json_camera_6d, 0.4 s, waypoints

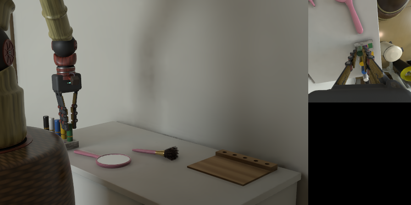R -300 75 1526, 2 98 20, -83 13 -54, 19. Base. Camera 477, -1 -98 -21
{"arm": {"position": [-0.300, 0.075, 1.526], "rotation": [0.557, 0.156, -0.816, -0.830, 0.130, -0.542], "gripper": 0.019}, "base": [0.000, 0.000, 0.000]}

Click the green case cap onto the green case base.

{"arm": {"position": [-0.300, 0.075, 1.526], "rotation": [0.558, 0.156, -0.815, -0.829, 0.130, -0.543], "gripper": 0.030}, "base": [0.000, 0.000, 0.000]}
